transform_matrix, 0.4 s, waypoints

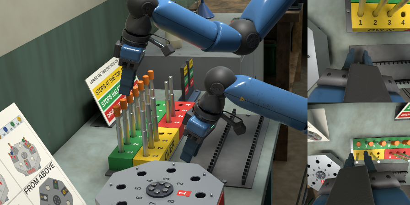R 579 137 231, 28 -3 -96, 4 -100 4, 32. L 418 175 63, 39 -12 -91, -30 -95 0, 28. Base. Camera 219 1328 681, 22 -90 -37, -98 -21 -8
right matrix: 0.960 0.042 0.278 0.579 0.052 -0.998 -0.026 0.137 0.277 0.039 -0.960 0.231; gripper: 0.032
left matrix: 0.872 -0.299 0.388 0.418 -0.272 -0.954 -0.123 0.175 0.407 0.002 -0.914 0.063; gripper: 0.028
base: 0.000 0.000 0.000

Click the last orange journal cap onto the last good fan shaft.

right matrix: 0.956 0.042 0.291 0.577 0.052 -0.998 -0.027 0.138 0.289 0.041 -0.956 0.231
left matrix: 0.872 -0.299 0.388 0.419 -0.272 -0.954 -0.122 0.174 0.406 0.001 -0.914 0.063
